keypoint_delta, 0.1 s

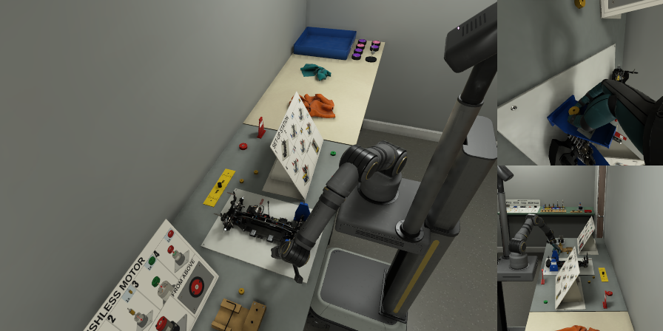R 75 1019 624, 44 78 43, -88 29 37, 6, tips 13 25 104, 13 51 105, 6 37 59. Base. Camera 1066, -4 68 73, 100 6 0

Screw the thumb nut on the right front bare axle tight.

R518495491461514517470502513t502521492i504478490m500500497
